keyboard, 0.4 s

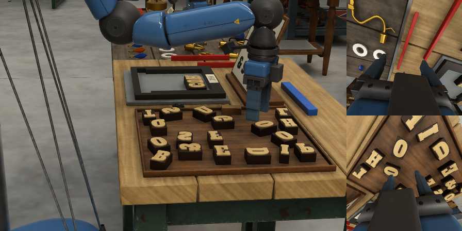R 201 461 1226, -1 100 0, -45 0 -89, 57. L 84 454 1895, 0 100 0, 24 0 -97, 94. Base. Camera 536, 1 36 93, 100 -2 0

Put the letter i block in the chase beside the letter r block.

R> d32 f8 s93 q14 z3
